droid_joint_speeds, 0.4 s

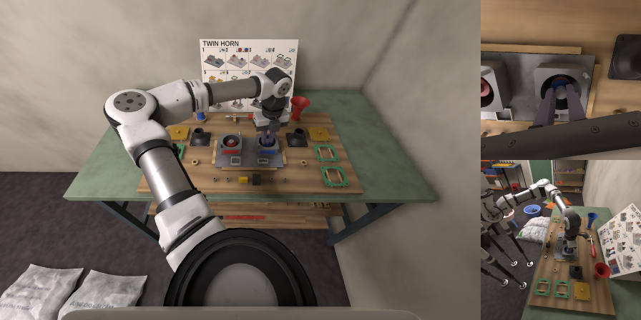R joints -41 101 93 105 80 84 102, 721 -101 930, 0 0 -100, 25 -97 0, 19. Torso joints 639. Base. Head 0 52. Camera 245 0 1423, 61 0 -79, 0 -100 0

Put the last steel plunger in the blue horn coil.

[0.00, -0.01, 0.02, 0.00, 0.02, -0.01, 0.00, 0.69, 0.000, 0.000, 0.000, 0.000, 0.00, 0.00]
